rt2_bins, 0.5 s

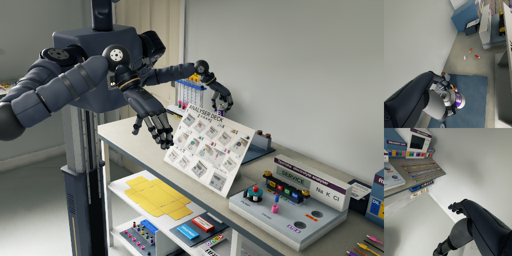R 487 -256 459, 0 0 -100, 100 0 0, 96, tips 15 -12 123, 21 106 124, 4 106 125, -13 107 122, -28 104 102. L 212 585 235, 0 1 -100, -88 -48 0, 33, tips 16 -21 124, 24 -69 125, 6 -70 125, -10 -43 56, -22 -42 51. Base. Camera 1116 -1002 894, -52 76 -39, 82 57 3

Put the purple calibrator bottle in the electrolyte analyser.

0 128 128 128 128 128 128 0 128 128 128 128 128 128 128 128 128 128 128 128 128 128 128 207 90 191 129 128 112 205 128 128 128 128 128 128 128 128 128 128 128 128 128 128 128 128 128 128
